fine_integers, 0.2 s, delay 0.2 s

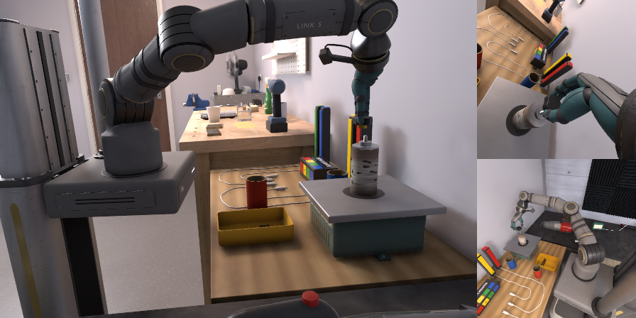R 568 -55 268, 0 0 -100, 32 95 0, 30, tips 13 19 104, 18 61 105, 4 62 105. Base. Camera 334 -767 365, -4 97 -24, 100 2 -5
56795,-5472,26762,5059,30974,-34,3042,1296,1865,10427,1780,6092,10517,358,6243,10495,0,0,0

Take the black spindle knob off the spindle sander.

51093,-991,21332,8860,30154,43,1546,1500,3367,10077,1674,5140,10315,358,5744,10395,11,-14,0
